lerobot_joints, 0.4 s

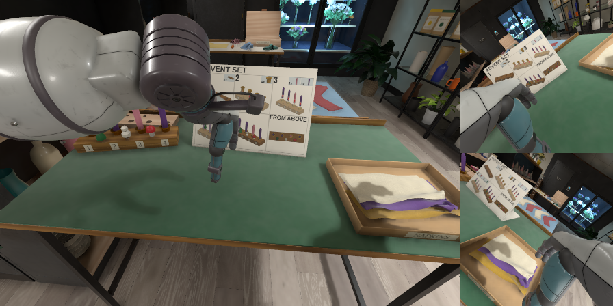R joints 124 99 -76 119 88 -60 11, 603 -529 169, 6 0 -100, 98 18 6, 90, tips 21 3 153, 30 113 155, 6 113 155. L joints 129 45 -80 131 64 -89 75, 627 46 163, 0 0 -100, -98 18 0, 97, tips 21 1 153, 30 -116 155, 6 -117 155. Torso joints 286. Base. Head 4 37. Camera 263 6 449, 80 5 -60, 7 -100 0
{"right_j1.pos": 124.0, "right_j2.pos": 98.6, "right_j3.pos": -76.5, "right_j4.pos": 118.5, "right_j5.pos": 88.1, "right_j6.pos": -60.5, "right_j7.pos": 11.4, "right_grip.pos": 76, "right_thumb_x.pos": 21.0, "right_thumb_y.pos": 2.7, "right_thumb_z.pos": 153.3, "right_index_x.pos": 30.0, "right_index_y.pos": 112.7, "right_index_z.pos": 154.6, "right_middle_x.pos": 5.6, "right_middle_y.pos": 113.3, "right_middle_z.pos": 154.8, "left_j1.pos": 129.2, "left_j2.pos": 44.6, "left_j3.pos": -80.0, "left_j4.pos": 131.3, "left_j5.pos": 63.9, "left_j6.pos": -88.7, "left_j7.pos": 75.4, "left_grip.pos": 81, "left_thumb_x.pos": 21.2, "left_thumb_y.pos": 0.8, "left_thumb_z.pos": 153.1, "left_index_x.pos": 29.8, "left_index_y.pos": -116.5, "left_index_z.pos": 154.9, "left_middle_x.pos": 5.6, "left_middle_y.pos": -116.6, "left_middle_z.pos": 154.6, "t1.pos": 286.2, "forward.pos": 0.0, "left.pos": 0.0, "turn_left.pos": 0.0, "pan.pos": 4.0, "tilt.pos": 37.0}

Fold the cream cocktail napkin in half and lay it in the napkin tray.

{"right_j1.pos": 124.5, "right_j2.pos": 99.2, "right_j3.pos": -75.6, "right_j4.pos": 119.1, "right_j5.pos": 89.2, "right_j6.pos": -62.8, "right_j7.pos": 11.3, "right_grip.pos": 83, "right_thumb_x.pos": 20.9, "right_thumb_y.pos": -1.0, "right_thumb_z.pos": 153.3, "right_index_x.pos": 30.1, "right_index_y.pos": 117.0, "right_index_z.pos": 154.7, "right_middle_x.pos": 5.6, "right_middle_y.pos": 117.3, "right_middle_z.pos": 154.8, "left_j1.pos": 129.1, "left_j2.pos": 56.4, "left_j3.pos": -78.9, "left_j4.pos": 134.0, "left_j5.pos": 67.2, "left_j6.pos": -84.7, "left_j7.pos": 67.5, "left_grip.pos": 88, "left_thumb_x.pos": 21.2, "left_thumb_y.pos": 5.3, "left_thumb_z.pos": 153.1, "left_index_x.pos": 29.9, "left_index_y.pos": -120.1, "left_index_z.pos": 154.9, "left_middle_x.pos": 5.5, "left_middle_y.pos": -121.4, "left_middle_z.pos": 154.6, "t1.pos": 284.7, "forward.pos": 0.0, "left.pos": -0.1, "turn_left.pos": 0.0, "pan.pos": 4.0, "tilt.pos": 37.0}
